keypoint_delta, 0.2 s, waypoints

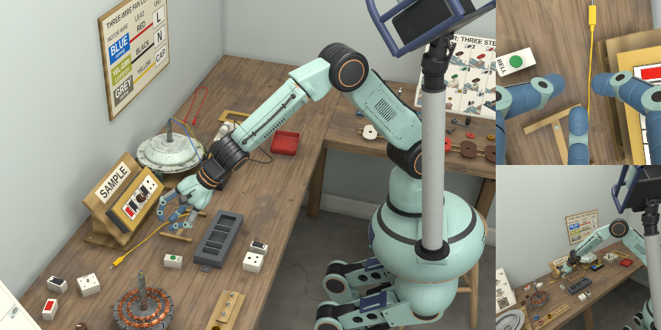R -172 994 1173, -62 78 -10, -49 -27 83, 27, tips 0 -21 147, 19 11 147, -18 11 147. Base. Camera 1894, 2 57 82, 100 -3 0

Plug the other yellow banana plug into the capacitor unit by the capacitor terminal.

R463520477495496496499500510t500500500i500500500m499501500
